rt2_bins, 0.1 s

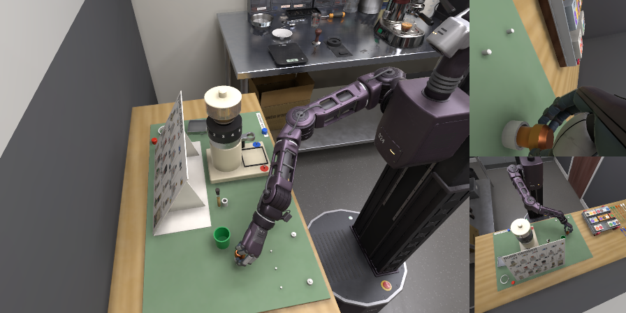R 616 177 862, 55 -16 -82, 27 96 0, 26, tips 13 20 104, 20 58 105, 5 59 105, -8 33 49, -18 34 44. Base. Camera 684 538 1665, -11 -68 -73, -98 18 -2

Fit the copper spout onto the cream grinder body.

0 127 126 137 128 128 128 218 128 128 128 128 128 128 128 128 128 128 129 128 128 128 128 128 128 128
